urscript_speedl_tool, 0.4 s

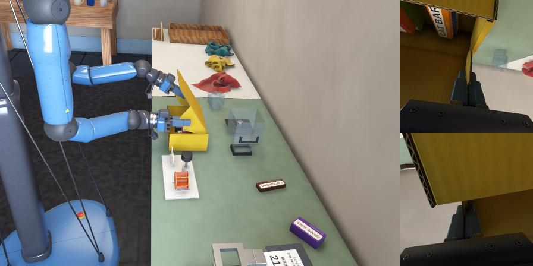R 13 698 1179, 99 2 11, -11 -1 99, 6. L -11 687 1401, 84 53 10, -12 0 99, 6. Base. Camera 837, 5 54 84, 100 -9 0

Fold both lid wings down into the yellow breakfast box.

speedl(in_tool([0.000, 0.000, 0.000, 0.00, 0.00, 0.00]), a=5) # right
rq_move(245) # right
speedl(in_tool([0.000, 0.000, 0.000, 0.00, 0.00, 0.00]), a=5) # left
rq_move(85) # left
set_base([0.000, 0.000, 0.000])
